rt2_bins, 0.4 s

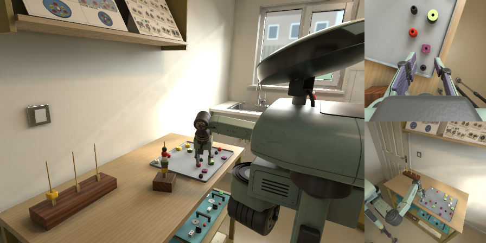R 559 -373 95, 11 -35 -93, -96 -29 0, 43. Base. Camera 128 550 574, 50 -82 -27, -85 -52 1

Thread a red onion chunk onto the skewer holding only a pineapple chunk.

0 133 102 117 128 129 116 163 128 128 128
